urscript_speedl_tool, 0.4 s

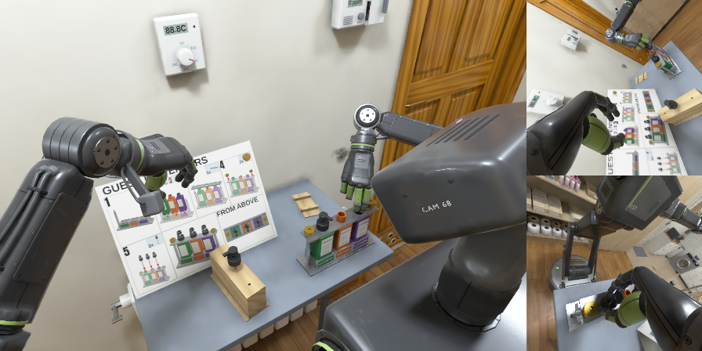R 236 570 666, -2 100 -1, -27 -1 -96, 26, tips 15 26 125, 24 68 126, 7 67 126, -10 40 66, -21 39 60. L -182 356 477, -21 90 38, -68 14 -72, 31, tips 15 -24 124, 24 -70 125, 6 -70 125, -10 -40 66, -21 -39 60. Base. Camera 1625, -2 58 82, 100 4 0

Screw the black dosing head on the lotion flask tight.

speedl(in_tool([0.001, 0.000, 0.004, 0.00, 0.00, -0.09]), a=5) # right
rq_move(231) # right
set_thumb([0.003, 0.055, -0.017]) # right
set_index([-0.004, -0.026, -0.005]) # right
set_middle([-0.003, -0.022, -0.008]) # right
set_ring([-0.001, -0.001, -0.011]) # right
set_little([0.002, 0.003, -0.012]) # right
speedl(in_tool([0.001, -0.001, 0.000, 0.00, 0.00, 0.00]), a=5) # left
rq_move(171) # left
set_thumb([0.000, 0.000, 0.000]) # left
set_index([0.000, 0.000, 0.000]) # left
set_middle([0.000, 0.000, 0.000]) # left
set_ring([0.000, 0.000, 0.000]) # left
set_little([0.000, 0.000, 0.000]) # left
set_base([0.000, 0.000, 0.000])
